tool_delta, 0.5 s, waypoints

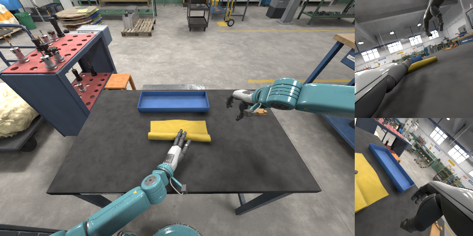R 236 425 410, -2 99 10, -28 -10 95, 56, tips 15 11 125, 21 82 126, 4 82 125. L 32 590 294, 46 79 40, -4 47 -88, 31, tips 55 -104 74, 27 -143 97, 5 -155 99. Base. Head 1 49. Camera 1357, 0 75 66, 100 0 0

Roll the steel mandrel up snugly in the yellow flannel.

R500500500t500501500i500500500m500500500 L487453525499500500498t500500500i500501501m498504505 B500500500 E501500
